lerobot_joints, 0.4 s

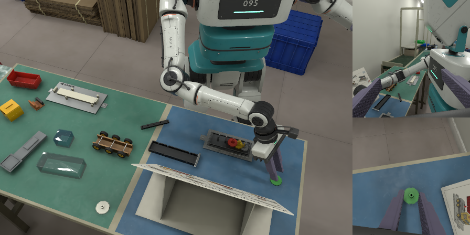R joints 58 6 -65 72 -130 71 9, 574 70 46, 30 34 -89, 74 -67 0, 30. L joints 26 56 24 110 -29 94 -22, 288 245 482, -10 -99 -10, -98 8 20, 128. Torso joints 378. Camera 1033 -309 982, -61 5 -79, 7 100 1
{"right_j1.pos": 58.4, "right_j2.pos": 6.3, "right_j3.pos": -65.0, "right_j4.pos": 72.5, "right_j5.pos": -130.3, "right_j6.pos": 71.4, "right_j7.pos": 8.8, "right_grip.pos": 24, "left_j1.pos": 26.2, "left_j2.pos": 56.2, "left_j3.pos": 23.9, "left_j4.pos": 109.6, "left_j5.pos": -28.9, "left_j6.pos": 93.9, "left_j7.pos": -22.2, "left_grip.pos": 100, "t1.pos": 378.4}

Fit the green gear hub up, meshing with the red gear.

{"right_j1.pos": 57.7, "right_j2.pos": 4.1, "right_j3.pos": -65.8, "right_j4.pos": 67.6, "right_j5.pos": -131.1, "right_j6.pos": 68.1, "right_j7.pos": 7.3, "right_grip.pos": 24, "left_j1.pos": 26.1, "left_j2.pos": 56.2, "left_j3.pos": 23.9, "left_j4.pos": 109.5, "left_j5.pos": -28.9, "left_j6.pos": 93.9, "left_j7.pos": -22.2, "left_grip.pos": 100, "t1.pos": 378.4}
